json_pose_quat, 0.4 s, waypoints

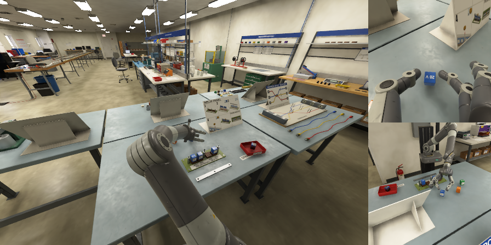R 798 -33 81, 68 -37 -63, -49 -87 -1, 42, tips 0 -33 175, 30 102 173, 0 32 178, -30 102 173. Base. Camera 29 144 696, 83 -13 -54, -15 -99 0
{"arm": {"position": [0.798, -0.033, 0.081], "rotation": [0.103, 0.872, -0.231, 0.418], "gripper": 0.042, "thumb": [0.000, -0.033, 0.175], "index": [0.030, 0.102, 0.173], "middle": [0.000, 0.032, 0.178], "ring": [-0.030, 0.102, 0.173]}, "base": [0.000, 0.000, 0.000]}

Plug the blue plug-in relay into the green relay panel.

{"arm": {"position": [0.797, -0.036, 0.094], "rotation": [0.066, 0.891, -0.154, 0.422], "gripper": 0.051, "thumb": [0.000, -0.039, 0.175], "index": [0.030, 0.124, 0.158], "middle": [0.000, 0.037, 0.178], "ring": [-0.030, 0.123, 0.158]}}
